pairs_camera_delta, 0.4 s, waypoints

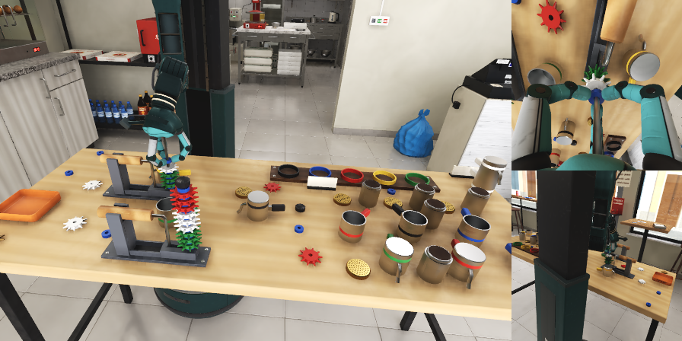R -244 -22 823, -2 86 51, 37 -47 80, 18, tips 0 -18 135, 15 9 136, -15 8 136. Base. Camera 521, 3 -86 -51

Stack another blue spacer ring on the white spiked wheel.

position x=+0 y=-1 z=+0 grip=-1 thumb thumb_x=+0 thumb_y=-1 thumb_z=+0 index index_x=+1 index_y=+0 index_z=+0 middle middle_x=-1 middle_y=+0 middle_z=+0 | base forward=+0 left=+0 turn_left=+0.0
